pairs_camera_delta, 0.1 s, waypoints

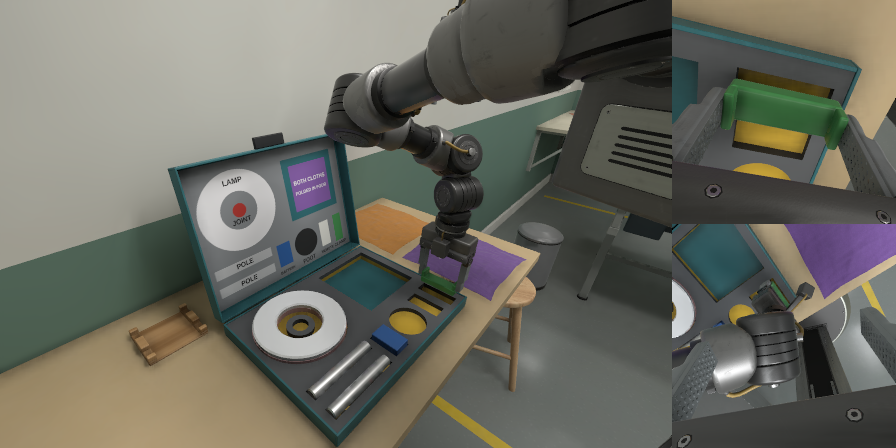R 246 -263 691, -2 88 47, 90 -19 39, 110. L 244 124 782, -3 88 47, 73 34 -60, 84. Base. Camera 546, 2 -88 -47

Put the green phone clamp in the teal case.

R: position x=-2 y=+0 z=-1 rotation rx=+0.0 ry=+0.0 rz=-0.1 | L: position x=+0 y=+18 z=+9 rotation rx=+0.2 ry=-0.4 rz=-0.5 grip=-5
